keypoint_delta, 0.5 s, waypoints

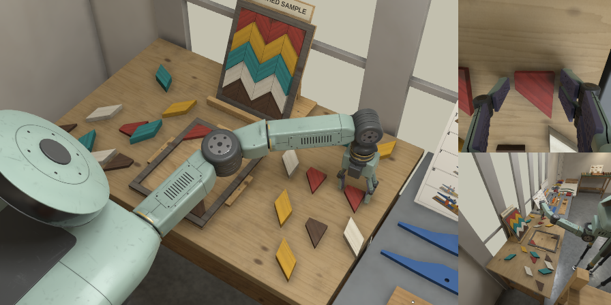R 303 1303 1028, 0 100 0, 86 0 -51, 69. Base. Camera 2177, -3 74 67, 100 3 0

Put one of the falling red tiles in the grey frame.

R500500500516501491485501510 B500500500
